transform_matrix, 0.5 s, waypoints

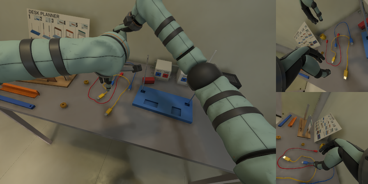R 696 -98 1003, -11 20 -97, 87 49 0, 34, tips 12 16 104, 18 62 106, 3 63 105. L 545 -23 942, -1 7 -100, -98 -19 -1, 34, tips 13 -16 104, 18 -63 105, 3 -62 105. Base. Camera 219 -27 1247, 63 -25 -74, -29 -96 8
right matrix: -0.478 0.872 -0.110 0.696 0.849 0.490 0.196 -0.098 0.225 0.001 -0.974 1.003; gripper: 0.034; thumb: 0.012 0.016 0.104; index: 0.018 0.062 0.106; middle: 0.003 0.063 0.105
left matrix: 0.191 -0.982 -0.008 0.545 -0.979 -0.191 0.072 -0.023 -0.072 -0.006 -0.997 0.942; gripper: 0.034; thumb: 0.013 -0.016 0.104; index: 0.018 -0.063 0.105; middle: 0.003 -0.062 0.105
base: 0.000 0.000 0.000

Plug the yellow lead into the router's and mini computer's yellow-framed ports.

right matrix: -0.478 0.872 -0.110 0.691 0.849 0.490 0.196 -0.091 0.225 0.001 -0.974 0.944; index: 0.018 0.062 0.105
left matrix: 0.708 -0.705 -0.048 0.541 -0.703 -0.709 0.055 -0.018 -0.073 -0.005 -0.997 0.830
